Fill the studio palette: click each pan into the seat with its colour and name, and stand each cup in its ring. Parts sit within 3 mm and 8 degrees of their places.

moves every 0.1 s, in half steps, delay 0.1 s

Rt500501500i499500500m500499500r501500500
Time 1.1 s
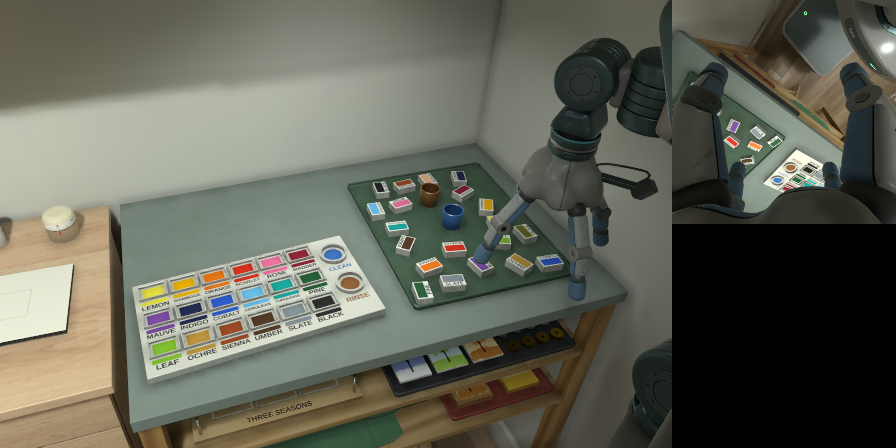C538 R575634410500600500402500479160t500407658i593500658m500593658r407500658e614577352

R501506502t500512500i488500500m500488500r512500500e489506489
R500522500e472518475
R497532499t500511499i489500499m500489499r511500499e472520473
R498520496t500510499i490500499m500490499r510500499e485512485
Rt500511500i489500500m500489500r511500500e495504493
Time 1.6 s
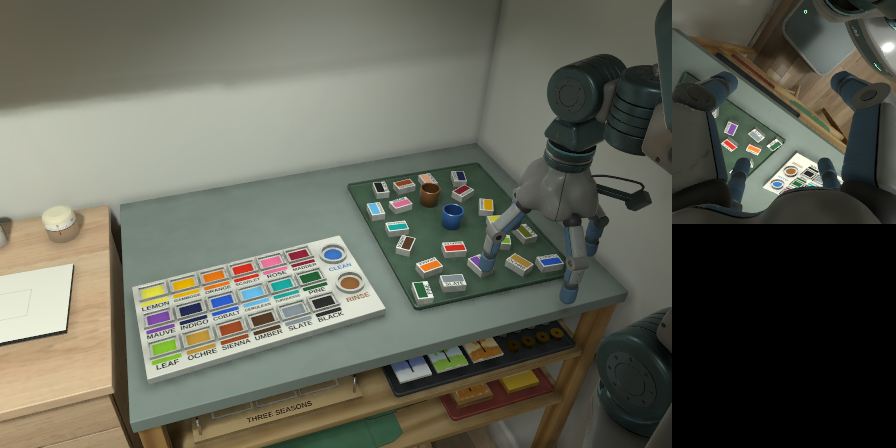C538 R575639411500600500402500479141t500420657i581500658m500581658r419500658e611580348

Rt500513500i488500500m500488500r512500500
Rt500501500i499500500m500499500r501500500
Rt500510501i485500501m500485501r515500501
Rt500504500i496500500m500496500r504500500
B505500503
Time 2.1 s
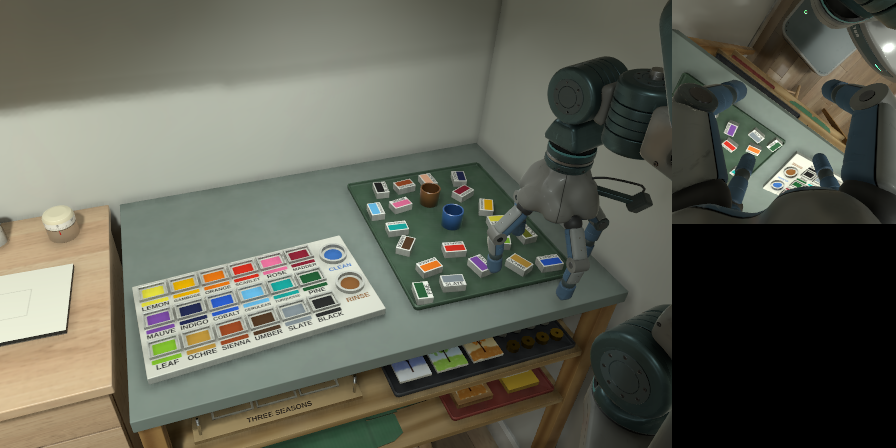C538 R575639410500600500402500479114t500434658i567500658m500567658r433500658e610580347

Rt500506499i491500499m500491499r509500499 B517500512
Rt500499500i499500500m500499500r501500500 B532501524
R496502506t500499500 B544501534
Ri504500500m500504500r496500500 B552502539
B555502540
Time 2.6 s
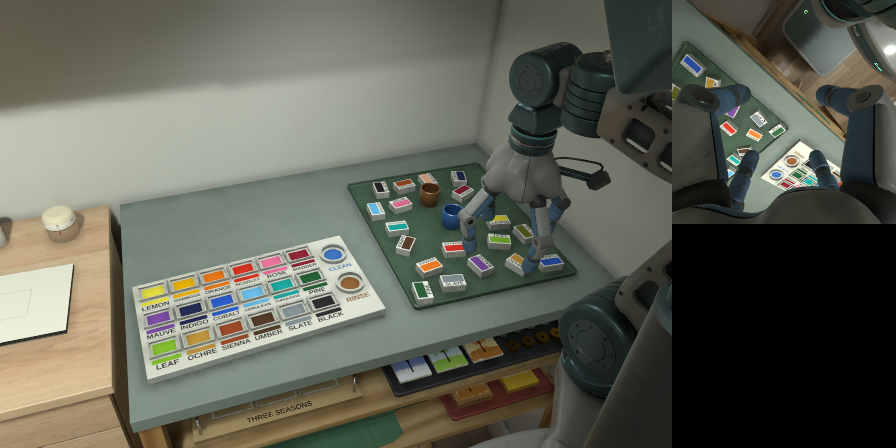C538 R564639424500600500404500471108t500436658i563500658m500563658r437500658e605580361

B552502538
B544501530
B531501521
B515500510
R503498497
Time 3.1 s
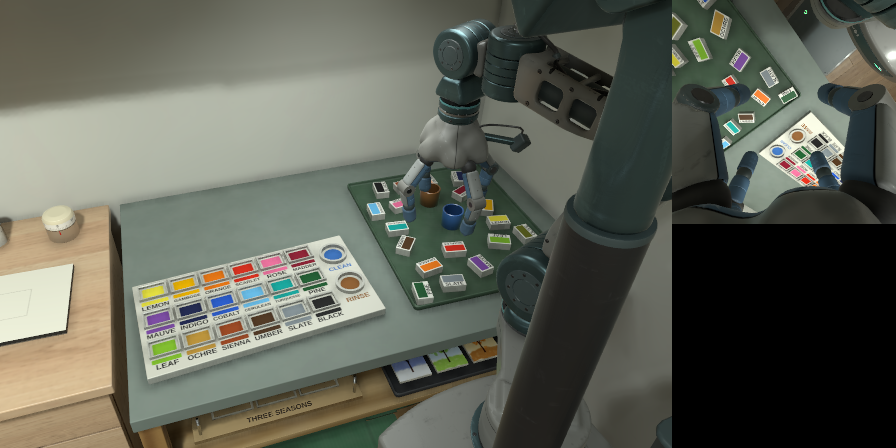C538 R544639444500600500408500460110t500436657i564500658m500564658r436500658e591580388

hold
hold
hold
hold
R497500514500496500500t500502500i498500500m500498500r502500500
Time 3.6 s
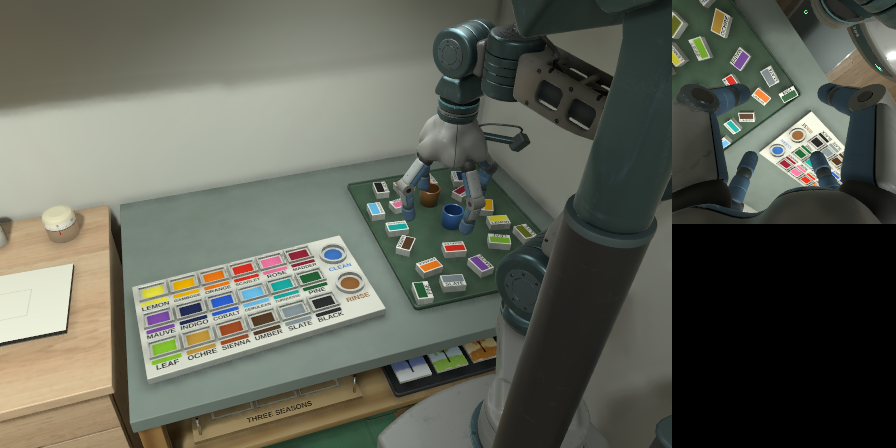C538 R545639443500600500408500460110t500436657i564500658m500564658r436500658e591580388

R492500533500490500500t500512500i488500500m500488500r512500500
R486500562500484500500
R482500587500476500500t500512500i488500500m500489500r512500500
R478500609500472500500t500512500i488500500m500488500r512500500
R473502619502472499500t500512500i488500500m500488500r512500500
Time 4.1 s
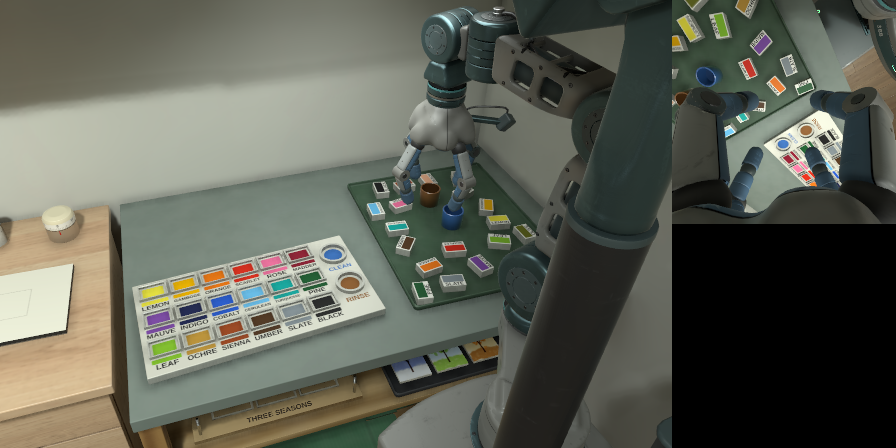C538 R541638458500600499415500447085t500449658i552500658m500553658r448500658e583577397

R472502622503474501500t500507500i488500500m500488500r512500500
R472500622503472501500t500509498i485500497m500486497r515500497
R473500624503472501500t500503500i496500500m500495500r504500500
R473500619503472501500t500512497i483500495m500483495r517500495
R474500606503472501500t500499501i503500501m500502501r497500501
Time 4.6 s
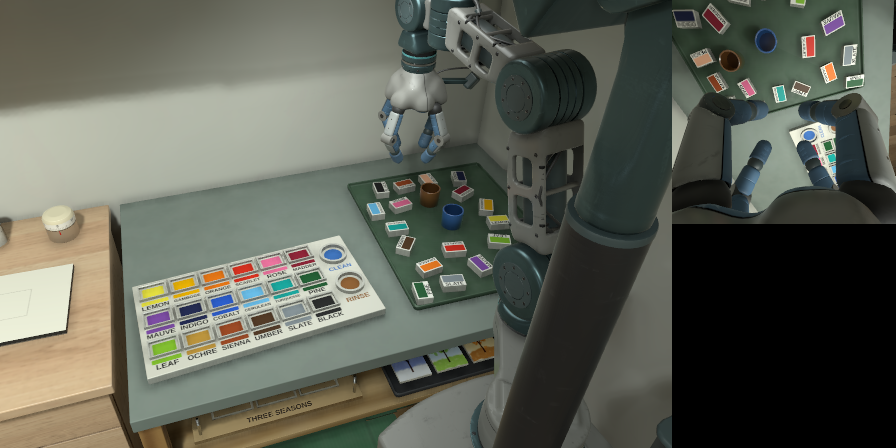C538 R534639491500600499431500428056t500462657i537500657m500537657r463500657e567580424

R478498589503474501500e459550584
R485498563501480502500i508500502e472544563
R493500540503488501500r496500501
R496500517502494499500
R497498503
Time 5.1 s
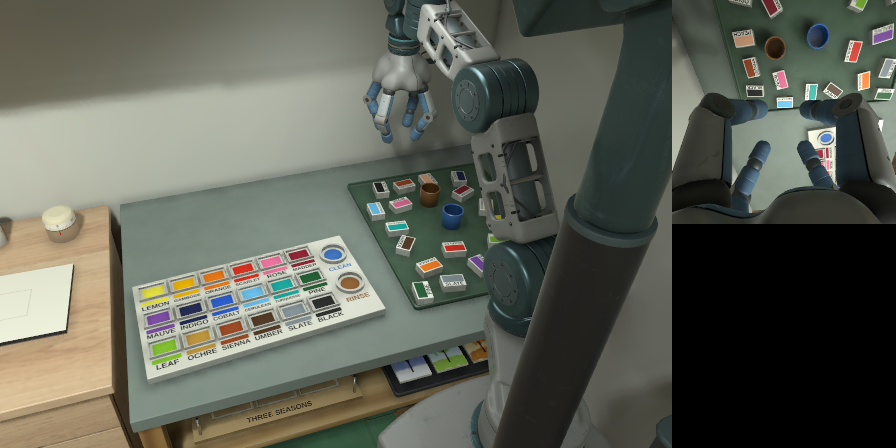C538 R530639508500600500445500416058t500461658i538500657m500538657r461500657e557591443

hold
hold
R498514505t500501500i499500500m500499500r501500500
R495532515t500507498i490500497m500490497r510500497
R492560529t500501500i499500500m500499500r502500500
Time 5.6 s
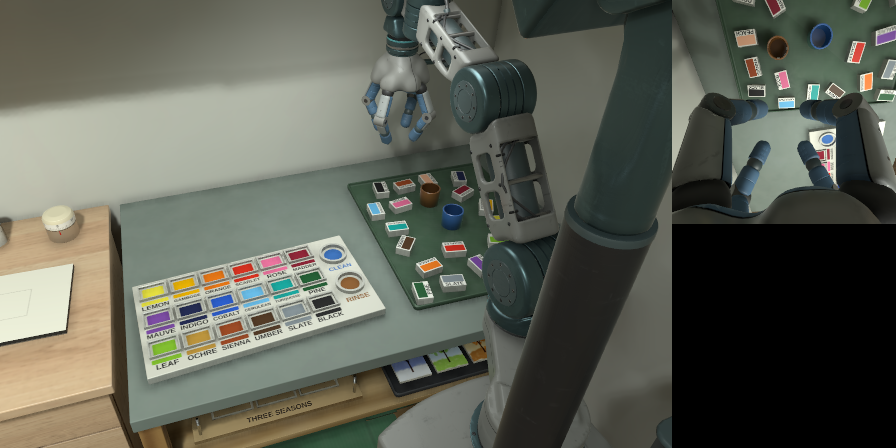C538 R530641509500600500445500416058t500462657i538500657m500538657r462500657e557591444

R489586541501502502500t500509497i486500496m500486496r514500496
R488606550t500498501i503500501m500503501r497500501
R487612553503502501500
R487602548503502501500i507500502
R488584539
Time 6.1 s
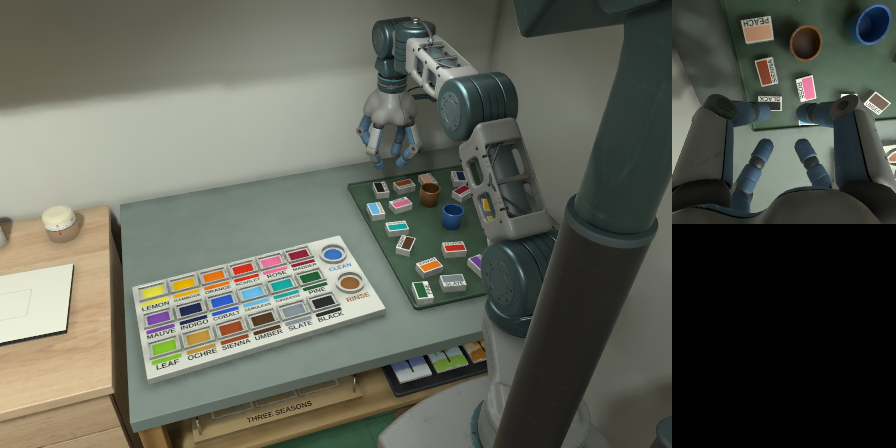C538 R527666521500600500444500417051t500464657i534500656m500534657r466500657e554600453

R492558529
R495534519
R499514507
R499504503
hold
